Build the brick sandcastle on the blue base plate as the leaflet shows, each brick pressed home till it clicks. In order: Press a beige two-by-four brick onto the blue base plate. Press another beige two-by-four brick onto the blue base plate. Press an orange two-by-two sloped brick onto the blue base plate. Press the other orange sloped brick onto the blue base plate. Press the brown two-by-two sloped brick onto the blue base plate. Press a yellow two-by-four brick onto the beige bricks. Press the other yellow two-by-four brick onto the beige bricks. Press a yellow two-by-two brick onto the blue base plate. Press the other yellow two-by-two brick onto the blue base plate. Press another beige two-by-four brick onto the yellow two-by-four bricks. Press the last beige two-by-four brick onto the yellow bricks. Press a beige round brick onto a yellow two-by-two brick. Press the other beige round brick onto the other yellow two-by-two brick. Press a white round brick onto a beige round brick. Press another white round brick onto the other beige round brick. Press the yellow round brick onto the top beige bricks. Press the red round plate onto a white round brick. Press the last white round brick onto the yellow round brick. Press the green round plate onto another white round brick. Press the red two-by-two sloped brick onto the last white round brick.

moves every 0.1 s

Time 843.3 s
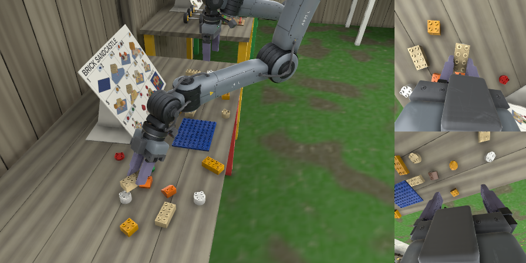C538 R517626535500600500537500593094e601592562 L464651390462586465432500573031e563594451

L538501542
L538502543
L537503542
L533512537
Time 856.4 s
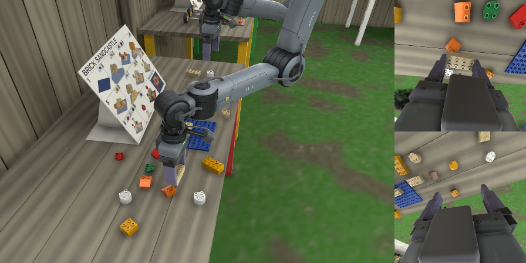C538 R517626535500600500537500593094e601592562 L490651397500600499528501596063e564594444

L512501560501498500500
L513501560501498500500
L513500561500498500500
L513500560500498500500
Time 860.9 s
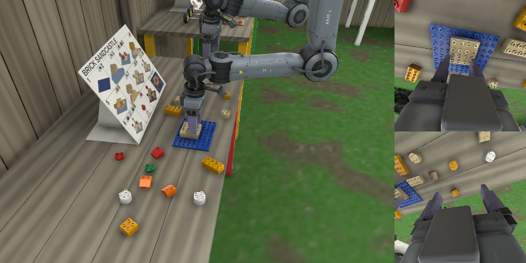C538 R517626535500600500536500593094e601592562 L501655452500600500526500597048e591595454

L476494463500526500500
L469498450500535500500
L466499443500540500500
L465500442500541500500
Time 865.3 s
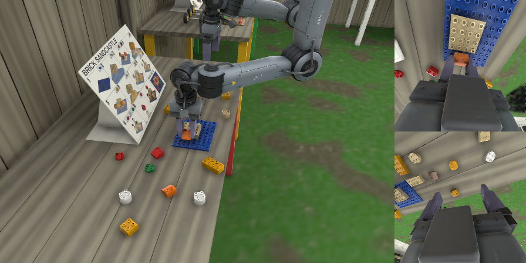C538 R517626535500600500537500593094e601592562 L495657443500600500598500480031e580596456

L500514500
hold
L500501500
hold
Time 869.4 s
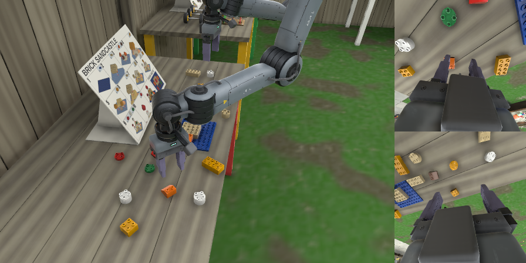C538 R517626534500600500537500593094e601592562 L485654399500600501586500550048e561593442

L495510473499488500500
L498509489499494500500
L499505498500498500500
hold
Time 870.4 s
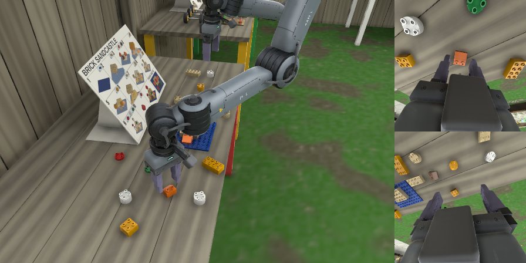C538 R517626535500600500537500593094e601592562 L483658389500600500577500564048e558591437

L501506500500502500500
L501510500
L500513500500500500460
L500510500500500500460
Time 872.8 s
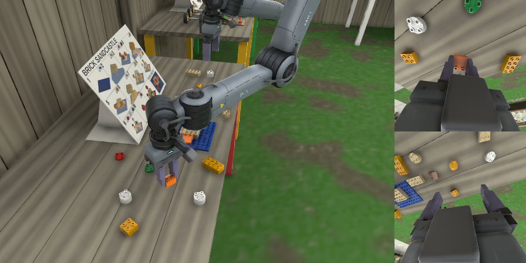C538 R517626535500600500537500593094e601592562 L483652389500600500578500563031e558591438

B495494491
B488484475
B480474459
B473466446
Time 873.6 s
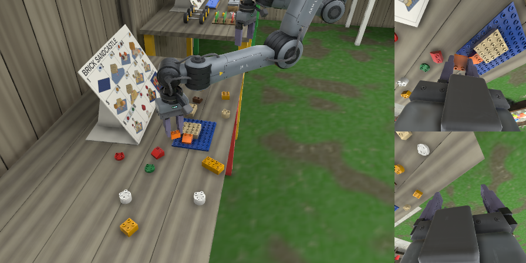C538 R558626574500600500561500579094e643592576 L485652445500600500592500538031e569591468

B480475460
B488485476
hold
hold
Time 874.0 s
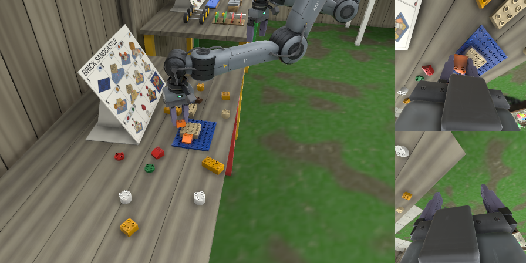C538 R569626581500600500566500575094e657592578 L488652456500600500595500532031e574591476

hold
hold
hold
hold
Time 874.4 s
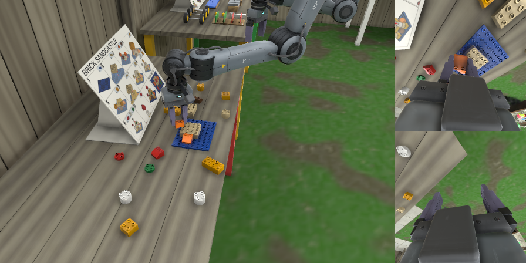C538 R568626580500600500566500575094e656592578 L487652455500600500595500533031e573591476

hold
L505500506500507500500
L513502513500515500500
L523503523500525500500
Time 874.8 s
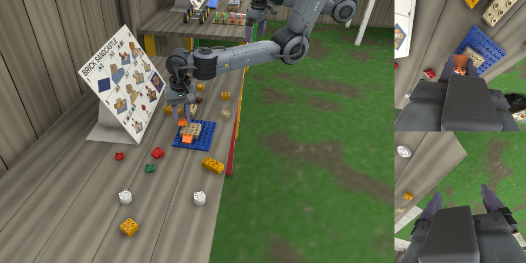C538 R568626580500600500566500575094e656592578 L490652458500600500598500522031e576592477

L528503529500532500500
L524505525500528500500
L515506516500519500500
L506510507500509500500
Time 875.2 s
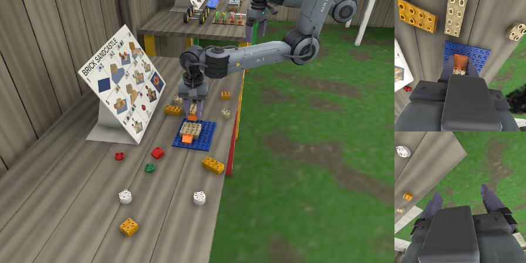C538 R568626580500600500566500575094e656592578 L500655469500600500598500480031e586595481

L501513502
L500511500
L500507499
L500505500
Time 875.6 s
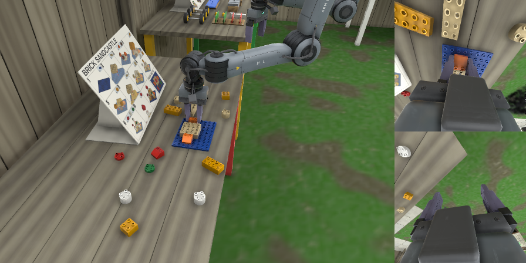C538 R568626580500600500566500575094e656592578 L500659469500600500598500479031e587595479

hold
L500501500
hold
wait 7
L500500499
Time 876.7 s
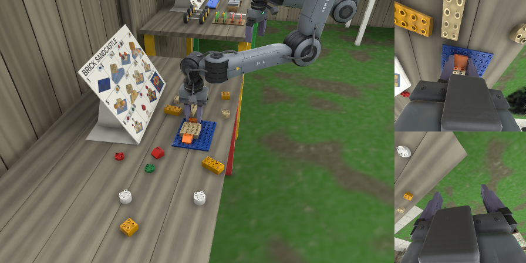C538 R568626580500600500566500575094e656592578 L500660469500600500598500480031e587595478

L500501498
L500502498
L500503499
L501505500
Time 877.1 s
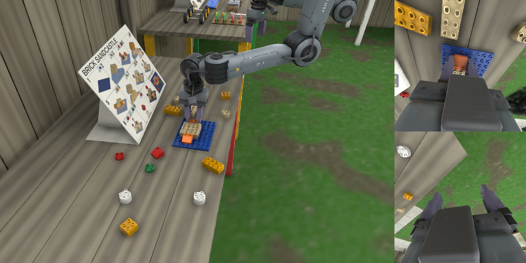C538 R568626580500600500566500575094e656592578 L500661468500600500598500479031e587594478

L501506500
L502508500
L503509500
hold
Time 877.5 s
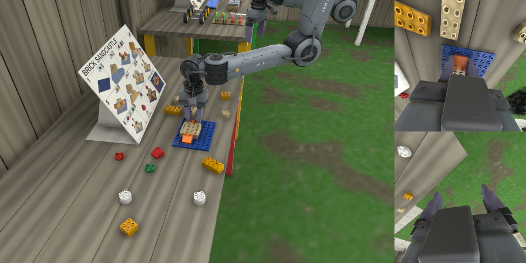C538 R568626580500600500566500575094e656592578 L500662468500600500598500479031e587594477

hold
hold
L502503500500500500510
L501500500500500500506
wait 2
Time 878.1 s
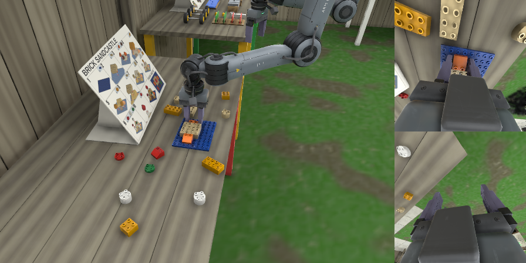C538 R568626580500600500566500575094e656592578 L500662468500600500598500479041e587595477

hold
L499499500
hold
hold
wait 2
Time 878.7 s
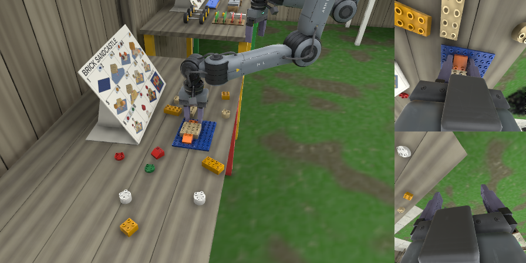C538 R568626580500600500566500575094e656592578 L500661468500600500598500479037e587594477

L500490500
L500481500500498500511
L500483505500491500500
L501490510500483499500
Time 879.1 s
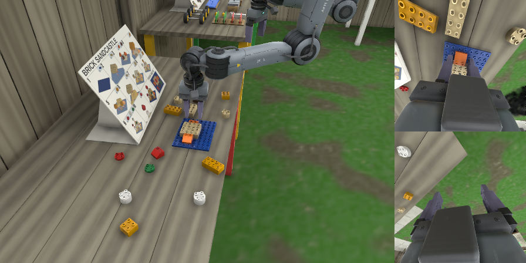C538 R568626580500600500566500575094e656592578 L500656469499600500599501486037e587595481

L502496515500472499500
L501499519500463500500
L502500521500459500500
L502500522500457500500
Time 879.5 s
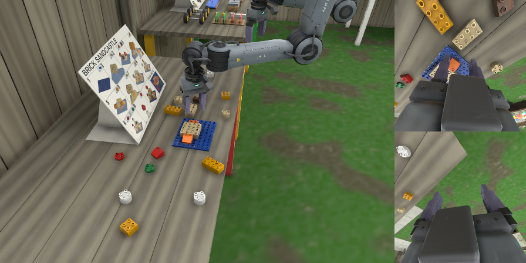C538 R568626580500600500566500575094e656592578 L501654478500600500589500545048e590595483

L502500522500457500500
L501500522500457500500
L501500522500457500500
L502500522500457500500
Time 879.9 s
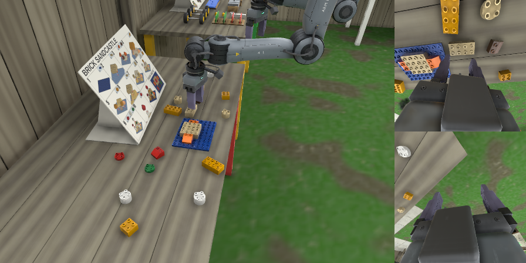C538 R568626580500600500566500575094e656592578 L502654488500600500542500591048e592595484

L502500522500457500500
L501500522500457500500
L501500521500457500500
L501500522500457500500
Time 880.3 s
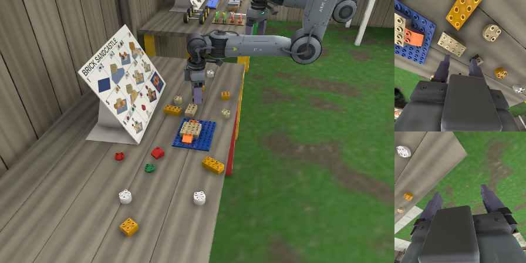C538 R568626580500600500566500575094e656592578 L503654498500600500476500597048e591595484

L502500522500457500500
L502500522500457500500
L502500521500459500500
L501501519500463500500
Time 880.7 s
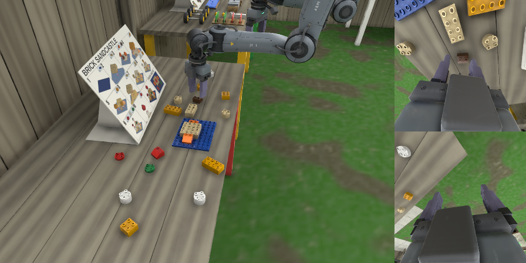C538 R568626580500600500566500575094e656592578 L504654507500600500423500563048e588595485

L500505513500472500500
L500508508500483500500
L501507504500492500500
hold
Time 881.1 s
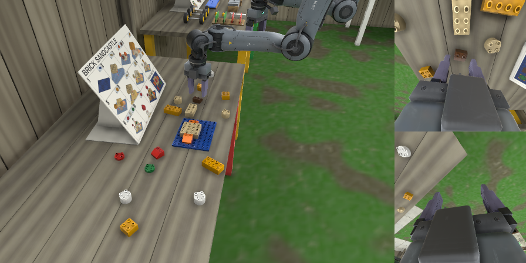C538 R568626580500600500566500575094e656592578 L504657511500600500410500543048e587595489

L500501500
hold
hold
L500503500500502500500
L500507500
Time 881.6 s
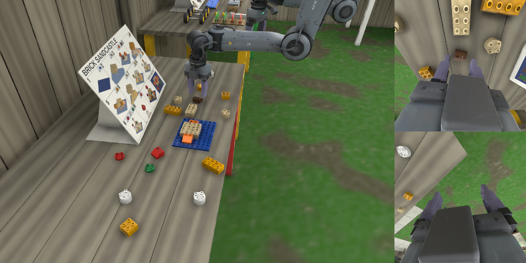C538 R568626580500600500566500575094e656592578 L504658510500600500411500545048e587594489

L501511500500501500500
L501513500501501500460
L500510500500501500460
L499505501500500501460
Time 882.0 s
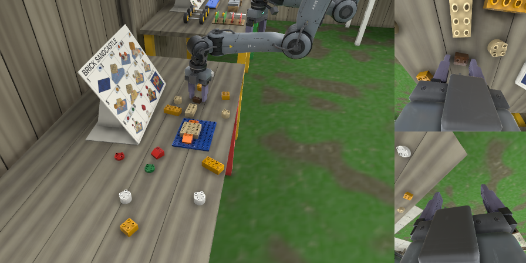C538 R568626580500600500566500575094e656592578 L504663511500600500411500546048e587594492

L499503500
hold
L500501500500500500465
L500500500
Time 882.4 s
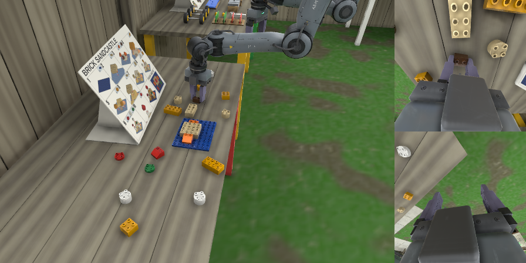C538 R568626580500600500566500575094e656592578 L504663511500600500411499546031e588594493

hold
hold
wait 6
L500490497500502500500
L501479491500505500500
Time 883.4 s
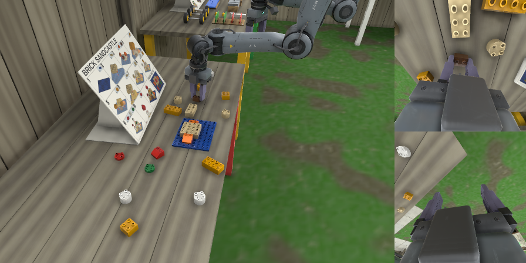C538 R568626581500600500566500575094e656592578 L504662510499600500412499547031e588594492

L503474477500514499500
L505476462500524499500
L506486450500533500500
L508496443500538500500
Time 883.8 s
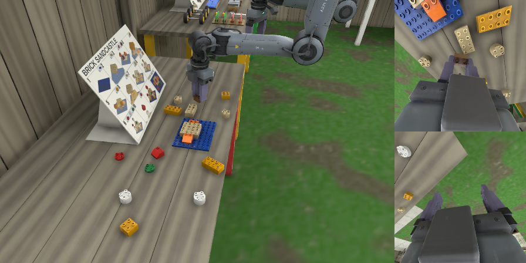C538 R568626580500600500566500575094e656592578 L506652491500600501439499579031e593595482

L508500440500539500500
L507500439499540500500
L507500440499539500500
L507501444500537500500
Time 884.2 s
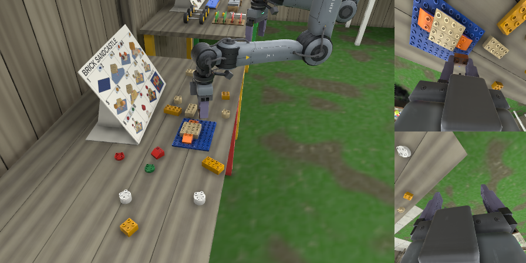C538 R568626580500600500566500575094e656592578 L509652464500600501495499600031e598596482

L505505457500529500500
L503510470499520500500
L502516484499511500500
L501519494
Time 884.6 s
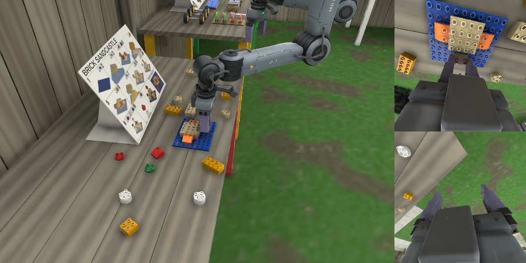C538 R568626580500600500566500575094e656592578 L510658453501600500521500598031e596596482

L500513500
L500505501
hold
hold
L500500500
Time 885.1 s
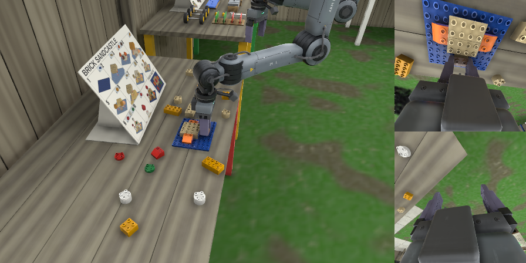C538 R568626580500600500566500575094e656592578 L510660453500600500521500598031e596596482

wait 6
L499501500
L498501500
L498502501
L499503501
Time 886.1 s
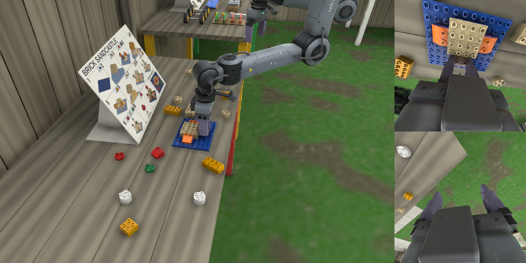C538 R568626580500600500566500575094e656592578 L510661453500600500521500598031e595596482

L500505500
L501506500
L502508500
L503509501
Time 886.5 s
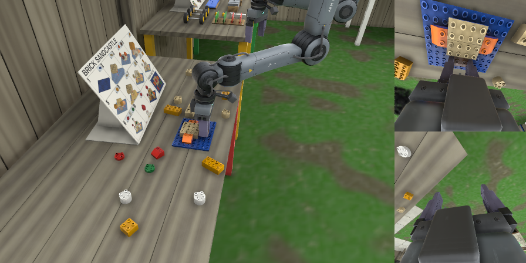C538 R568626580500600500566500575094e656592578 L510662453500600500521500598031e595595482

hold
hold
hold
L502504500500500500510
L501501500500500500506
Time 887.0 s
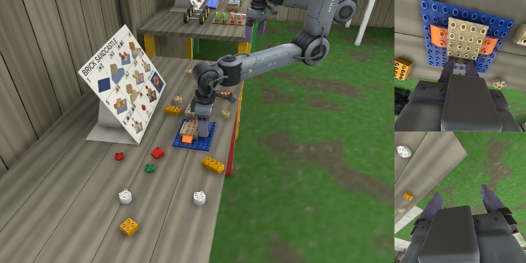C538 R568626580500600500566500575094e656592578 L510662453500600500521500598031e595596482

L500500500
hold
hold
hold
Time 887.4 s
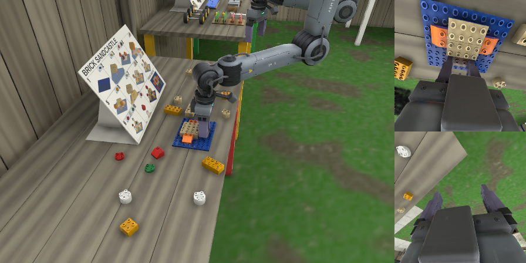C538 R568626580500600500566500575094e656592578 L510662453500600500521500598037e595596482

hold
hold
L501490500
L501481497500501500511
L502483486500505500500
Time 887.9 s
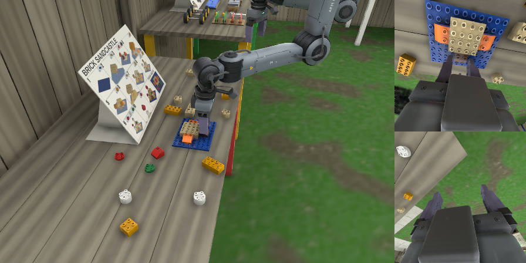C538 R568626580500600500566500575094e656592578 L510658453500600500521500598037e595596482

L504489472500509500500
L506494455500515500500
L508498442500519500500
L509500437500520500500
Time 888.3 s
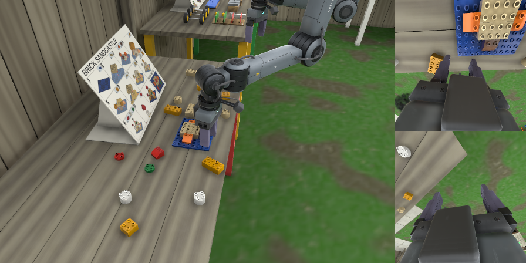C538 R568626580500600500566500575094e656592578 L513655431500600500545500589048e591595479

L509501441500519500500
L507504457500515500500
L504508474499509500500
L502507488499504500500
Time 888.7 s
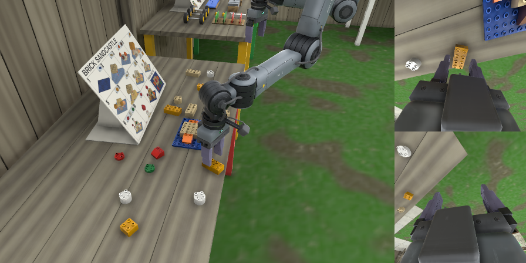C538 R568626580500600500566500575094e656592578 L515657414500600500562500579048e585593471

L501504496
hold
hold
hold
L501503501
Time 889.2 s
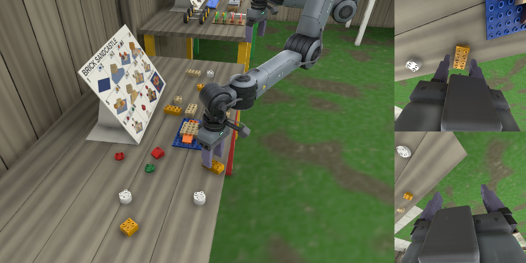C538 R568626580500600500566500575094e656592578 L515657413500600500562500579048e585593470

L501506501
L501510500
L500512499500500500460
L500509500500500500460
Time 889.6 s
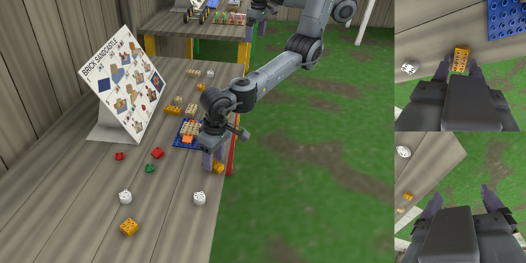C538 R568626580500600500566500575094e656592578 L516661414500600500562500579048e585593469

L500505500500500500460
L500503500
L500502500500500500468
hold
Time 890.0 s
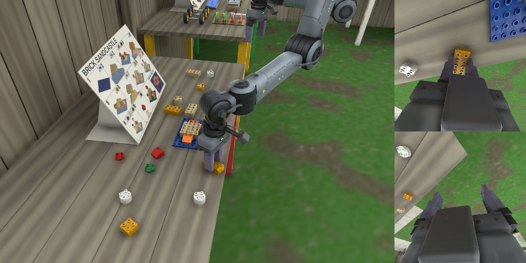C538 R568626580500600500566500575094e656592578 L516663413500600500562500579031e585593468

hold
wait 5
L500491504500499500500
L497480508500498500500
L491475517500494500500
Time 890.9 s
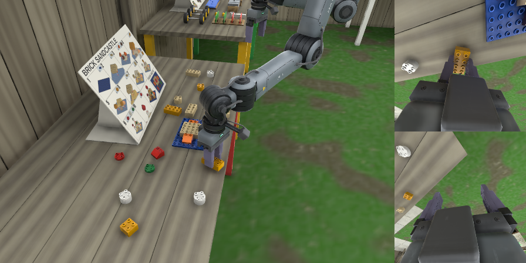C538 R568626580500600500566500575094e656592578 L515658415500600500560500580031e586593470

L485477528500490500500
L480487539500487500500
L477496546501485500500
L477500548501484500500
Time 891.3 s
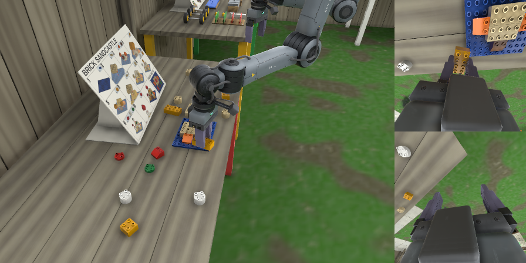C538 R568626580500600500566500575094e656592578 L507652431500600500544500590031e586594476

L477500546500484500500
L479500540500486500500
L483501533500488500500
L489504521500493500500
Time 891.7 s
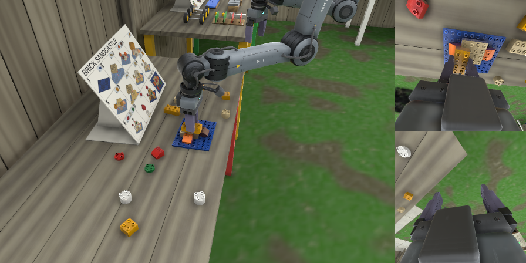C538 R568626580500600500566500575094e656592578 L499652448500600500525500597031e584594478

L495507510500497501500
L499505503
L500503501501500500500
hold
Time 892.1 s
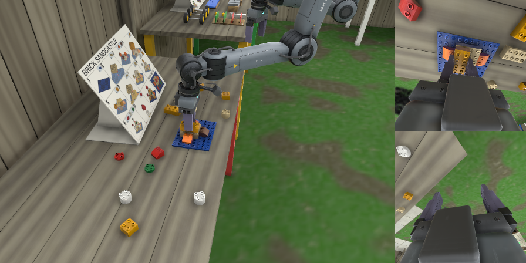C538 R568626580500600500566500575094e656592578 L497654452500600500520500598031e583594479

L500500499
hold
hold
hold
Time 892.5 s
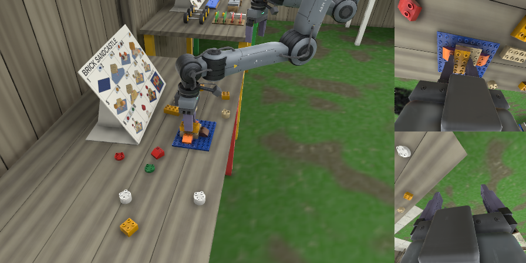C538 R568626580500600500566500575094e656592578 L497654452500600500520500598031e583594479

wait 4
L500501500
hold
L500502500
L500503500
